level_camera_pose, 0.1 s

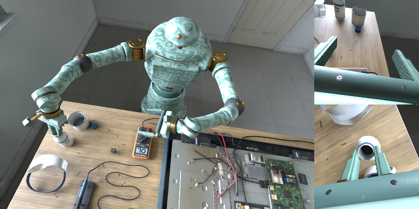R -406 734 268, -15 94 -30, -92 -2 40, 28. L 2 673 308, -89 38 27, 29 1 96, 108. Camera 878, 7 86 51, 100 -8 0
R399684317485594470408498540028 L501668327411538527529501596108

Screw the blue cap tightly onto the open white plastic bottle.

R399683317485594470408498540023
